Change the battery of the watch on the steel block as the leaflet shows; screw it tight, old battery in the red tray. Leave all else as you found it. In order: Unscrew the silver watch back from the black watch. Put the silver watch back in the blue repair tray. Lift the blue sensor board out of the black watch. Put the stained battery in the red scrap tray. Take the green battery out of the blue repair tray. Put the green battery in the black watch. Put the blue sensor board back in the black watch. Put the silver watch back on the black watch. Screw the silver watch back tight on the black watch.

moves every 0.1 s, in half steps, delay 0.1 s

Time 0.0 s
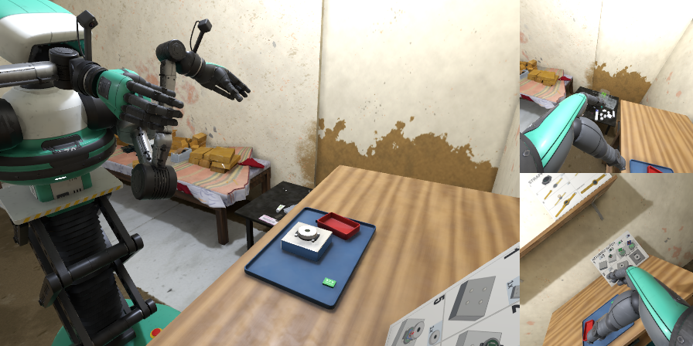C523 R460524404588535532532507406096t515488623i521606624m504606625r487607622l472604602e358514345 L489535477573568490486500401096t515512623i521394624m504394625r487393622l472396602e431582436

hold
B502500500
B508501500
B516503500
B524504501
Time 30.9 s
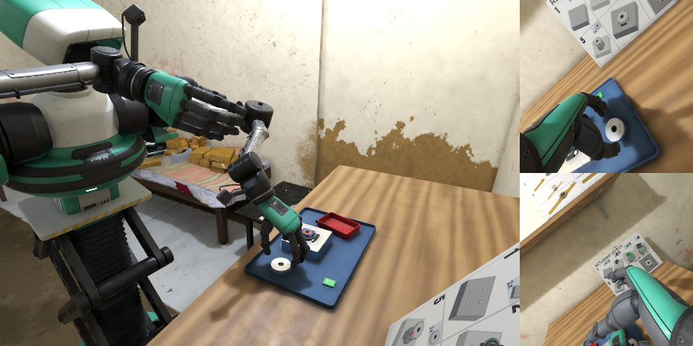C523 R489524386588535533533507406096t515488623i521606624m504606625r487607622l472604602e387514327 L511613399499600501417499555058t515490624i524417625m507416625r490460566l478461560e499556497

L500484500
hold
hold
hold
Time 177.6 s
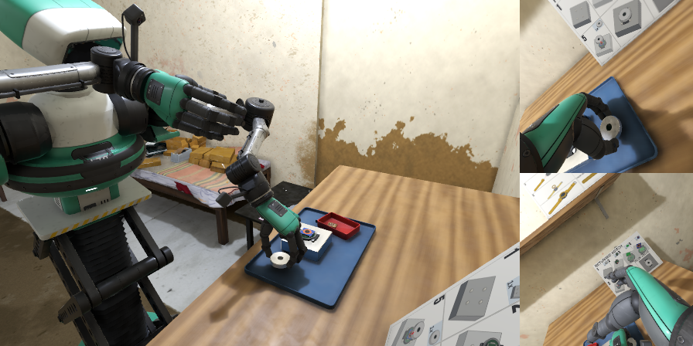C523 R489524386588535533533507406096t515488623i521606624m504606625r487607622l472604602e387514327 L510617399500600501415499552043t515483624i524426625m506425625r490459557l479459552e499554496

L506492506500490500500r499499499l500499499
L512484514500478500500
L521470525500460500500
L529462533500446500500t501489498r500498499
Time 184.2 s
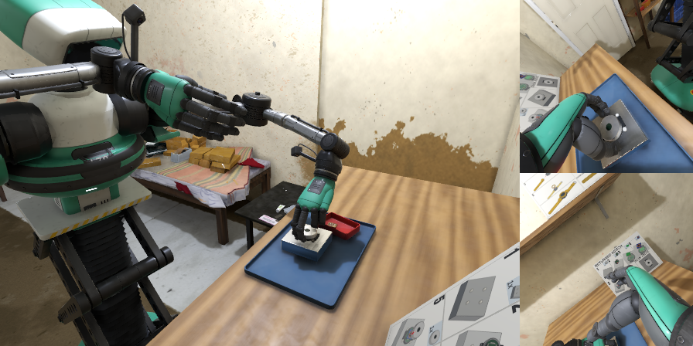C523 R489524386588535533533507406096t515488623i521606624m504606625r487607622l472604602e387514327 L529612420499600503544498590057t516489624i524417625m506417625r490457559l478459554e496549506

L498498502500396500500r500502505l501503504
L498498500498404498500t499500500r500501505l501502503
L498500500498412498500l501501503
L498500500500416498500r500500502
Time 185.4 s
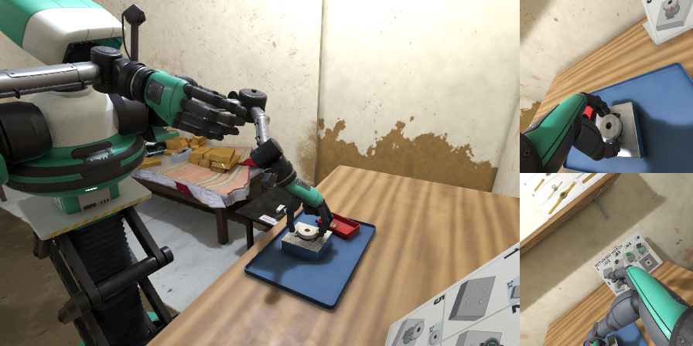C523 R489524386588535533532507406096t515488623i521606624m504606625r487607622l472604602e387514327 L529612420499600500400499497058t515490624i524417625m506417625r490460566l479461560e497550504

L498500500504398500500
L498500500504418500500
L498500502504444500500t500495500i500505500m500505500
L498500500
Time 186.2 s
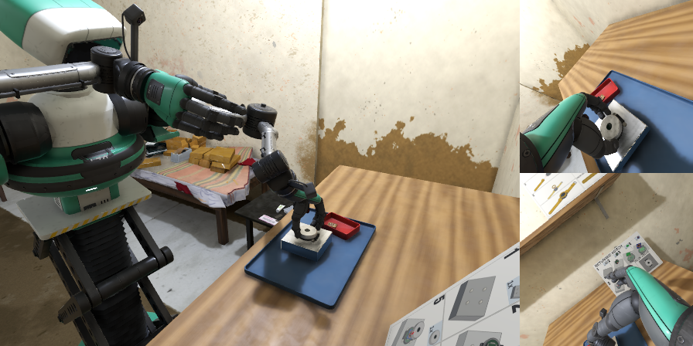C523 R489524386588535533533507406096t515488623i521606624m504606625r487607622l472604602e387514327 L529612420500600502420501440045t515484625i524424625m506424625r490460566l479461560e501557489

L498500500500510502500t500497500i499501500m500501500
L498500500500528502500t501493499i499503500m500503499r500500498l501499498
L500500502500552500500t501491498i499506499m500506498r500500497e493476544
L500500502498576500500t500492499m500506499r500500497l501500497
L500500500498592500500t499491499i500507499m500507499r500500497l501500497
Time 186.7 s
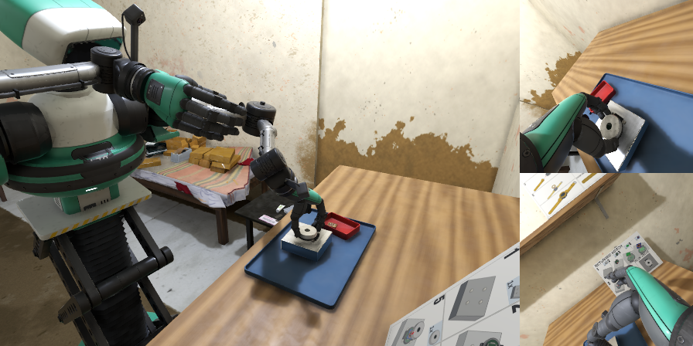C523 R489524386588535533533507406096t515488623i521606624m504606625r487607622l472604602e387514327 L529612420499600502407500462043t516482624i523424625m506424625r490460564l479461558e499553497

L498500500498600500500m500506499r500500497
L498500500500600500500t499490498r500500497l500500498
L498500500500600502500i500505499r500500497l500500498
L498500500498598502500
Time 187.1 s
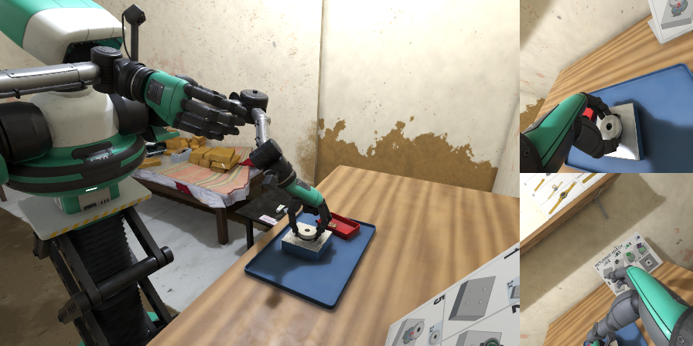C523 R489524386588535533533507406096t515488623i521606624m504606625r487607622l472604602e387514327 L529612420499600503404499529043t515482624i524425625m506424625r490460560l479461555e493547512

L498500502496596502500t501490499r500499497l500499498
L498500502496592500500
L498500500498586500500
L500500500498584502500r499499499l500499499
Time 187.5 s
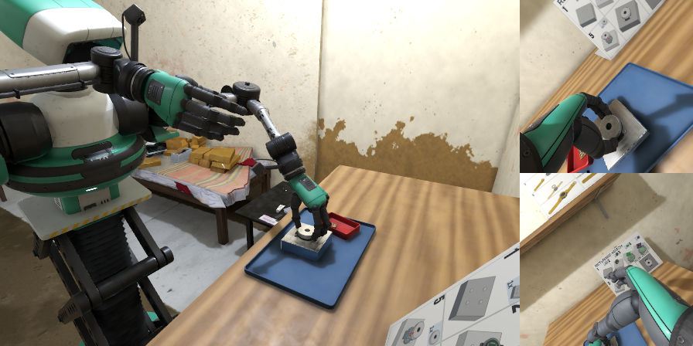C523 R489524386588535533533507406096t515488623i521606624m504606625r487607622l472604602e387514327 L528612420499600502443498582043t514482624i524424625m506424625r490459557l479460552e489544518

L500500500498584502500
L500500500498586502500
L498500500500590500500i499506500r500498499l500499499
L498500500500596500500e533518447
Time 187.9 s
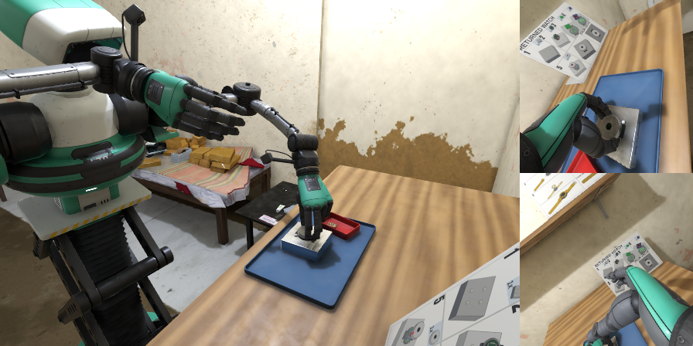C523 R489524386588535533532507406096t515488623i521606624m504606625r487607622l472604602e387514327 L528612420499600502499498600043t515482624i524425625m506424625r490458556l478459552e492546513

L498498500498598500500
L500498500498600500500
L498500500500590502500
L498500500500572500500
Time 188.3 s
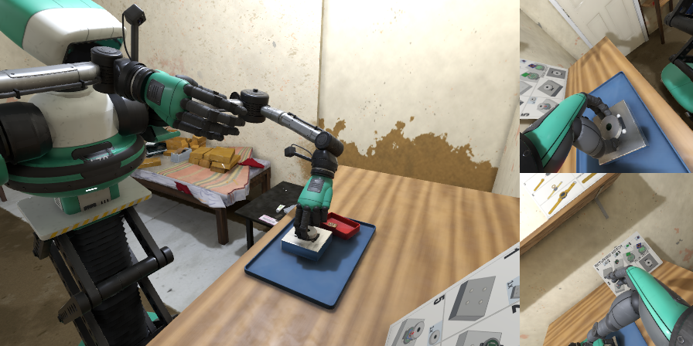C523 R489524386588535533532507406096t515488623i521606624m504606625r487607622l472604602e387514327 L528612420499600501556499583043t514482624i524425626m506424625r490457556l478458551e497549504

L500498500502546500500
hold
hold
L498500500500500500500
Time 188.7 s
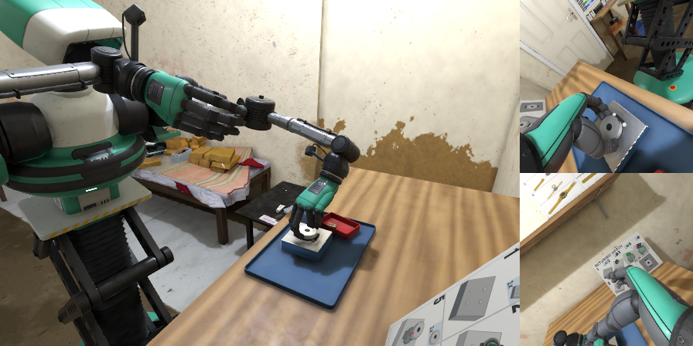C523 R489524386588535533533507406096t515488623i521606624m504606625r487607622l472604602e387514327 L528612420499600502581500558043t515483624i524425626m506425625r490457556l478458551e500552494

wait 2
Lt501495500i500502500m500502500
Lt500499500i500499500m500500501
L500498502500498498500t500501500m500499500
L500498502500494498500t500501500i500498500m500498500
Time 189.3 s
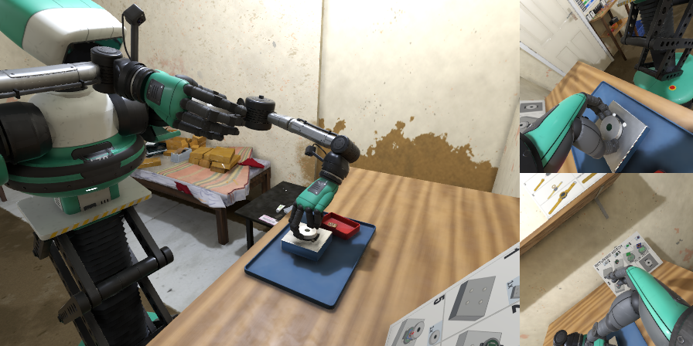C523 R489524386588535533533507406096t515488623i521606624m504606625r487607622l472604602e387514327 L528612420499600502581500558045t515485625i524424626m506424626r490457556l478458551e500552494

L500498500500478500500t500502500i500498500m500498499
L500500500500454500500t500503500i500497500m500497500
L500500502500424500500t500506500i500493500m500494500r500502504l500502503
L500498502500402500500t500504500r500501503l500501503
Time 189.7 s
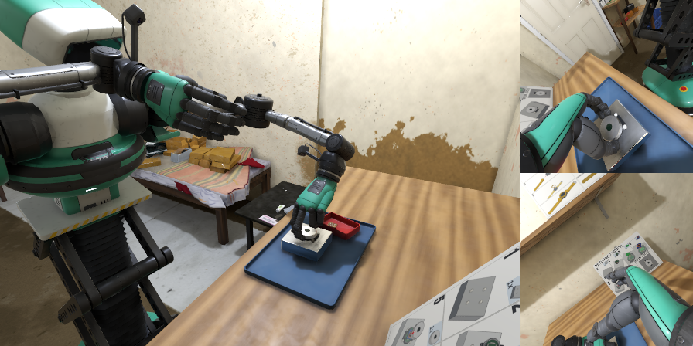C523 R489524386588535533533507406096t515488623i521606624m504606625r487607622l472604602e387514327 L528612420499600502560499580053t515488625i524420626m506420625r490457557l478459552e498550502

L500498502500394500500r500502507l501502505
L498498500498396498500r500500504l501500503
L498498500498404498500r500500504l500500503
L498498500498412498500r500500502l500500502
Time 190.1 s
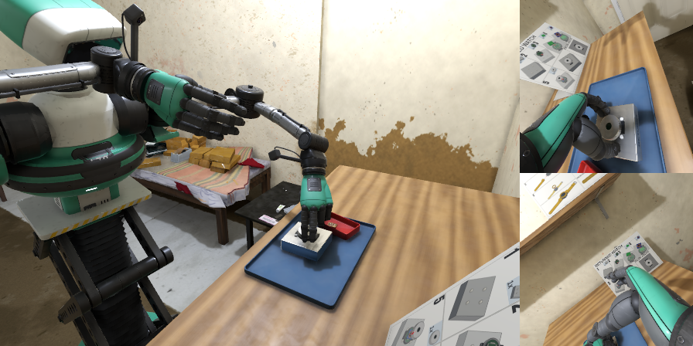C523 R489524386588535533533507406096t515488623i521606624m504606625r487607622l472604602e387514327 L528612420499600503492497600059t515490625i524417626m506417625r490459563l478460556e491545515

L498500500500416500500r500500502
L498500498500416500500t500499500l501500501
L500498498500416498500r500501501l501500501
L500498498500412498500r500501501
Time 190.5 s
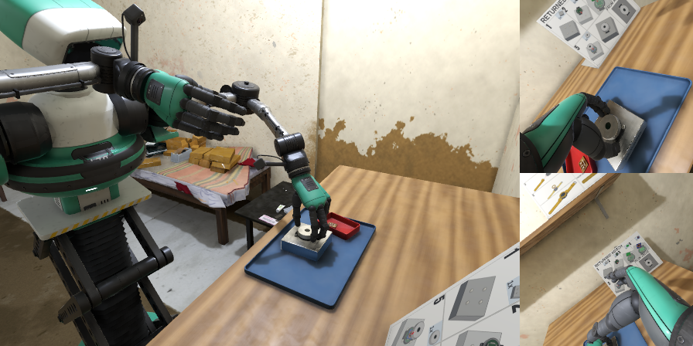C523 R489524386588535533533507406096t515488623i521606624m504606625r487607622l472604602e387514327 L528612420498600502438497578058t515490625i524417626m506417625r490459565l479460558e489544517

L500498498500400498500r500501501l500501501e523516469
L502498500500392498500
L502498498502388498500
L500500500502386500500e542538411
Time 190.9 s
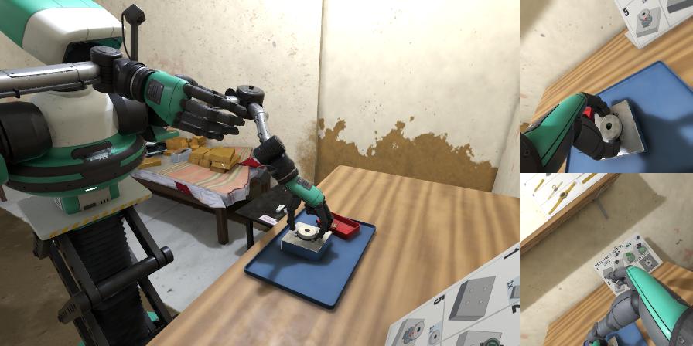C523 R489524386588535533532507406096t515488623i521606624m504606625r487607622l472604602e387514327 L529612420499600501402499517058t515490625i524416626m506417625r490460566l478461559e494549509

L500500500504386500500
L500498500504398500500
L498500500504418500500
L498500500504444500500t500496500i500504500m500505500
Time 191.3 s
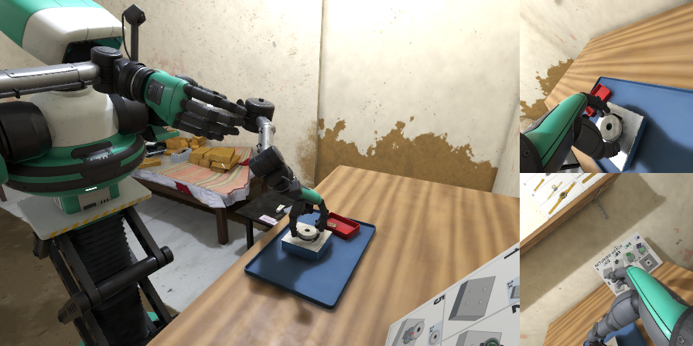C523 R489524386588535533532507406096t515488623i521606624m504606625r487607622l472604602e387514327 L529612420500600501414500450058t515490625i524416626m506417625r490460566l478461559e500555492

hold
Lt500496500i500504500m500505500
Lt500496500i500505500m500505500
L500498500500502500500t500496500i500505500m500505500
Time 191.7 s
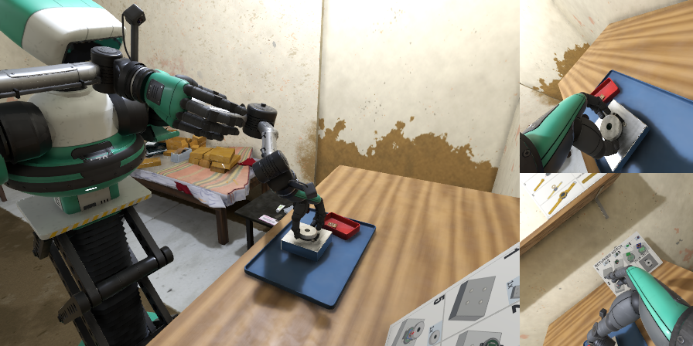C523 R489524386588535533533507406096t515488623i521606624m504606625r487607622l472604602e387514327 L529612420500600502420501440049t515486625i524421626m506422625r490460566l478461559e501557489

Lt500496500i500506500m500502500
L498500500500510500500t500499500i500502500
L498500500500528500500t501494499i500503499m500503499e499482522
L498500500500552500500t501489498i499505499m500506498r500500497l501500498
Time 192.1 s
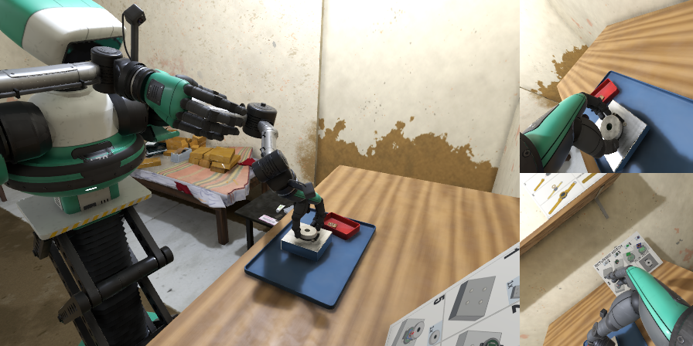C523 R489524386588535533533507406096t515488623i521606624m504606625r487607622l472604602e387514327 L529612420500600502417501444045t515484625i524424626m506424626r490460566l478461559e501557489

L500498500500576500500t500487498i499507499m500507498
L500498500500592502500i499507499r500500497l501499497
L500498500498598502500t500487498i499508499m500508498r500500497
L498498500498600500500l500500498
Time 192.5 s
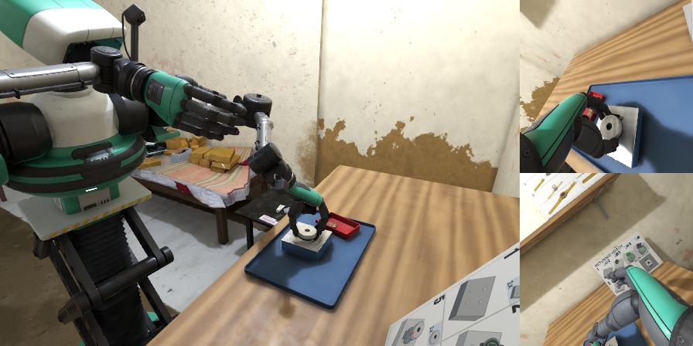C523 R489524386588535533533507406096t515488623i521606624m504606625r487607622l472604602e387514327 L529612420499600502400499504043t515482624i524425626m506425625r490460562l479460556e496550505

L498498500498600500500r500500497l500500498
L498500500498598500500
L498500500498594502500r500499497l500499498
L498498500498590502500
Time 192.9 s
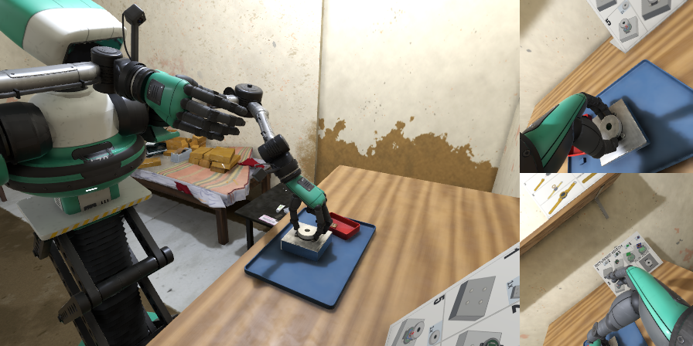C523 R489524386588535533533507406096t515488623i521606624m504606625r487607622l472604602e387514327 L529612420499600503426498567043t515482624i523425626m506425625r490460559l479460554e490545516

L498500500498586502500r500499498l500499498
L500500502498584502500
L500498502498582502500
L500498500498584502500r499499499l500499499
